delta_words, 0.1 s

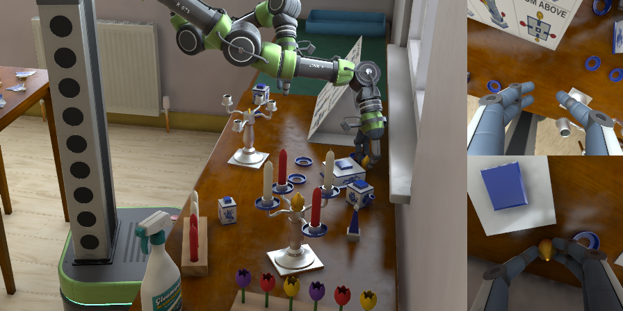R 370 825 1523, 0 100 0, -25 0 97, 19, tips 0 -17 145, 12 19 146, -12 19 146. L 148 680 1718, 0 100 0, 4 0 -100, 34, tips 0 26 145, 12 -25 147, -12 -25 147. Base. Camera 1578, 0 47 88, 100 0 0

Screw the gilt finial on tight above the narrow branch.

R left 3 up 38 near 3 cw 4 close 15t500507498i500493498m500495498 L right 0t500500500i500500500m500500500 B500500500
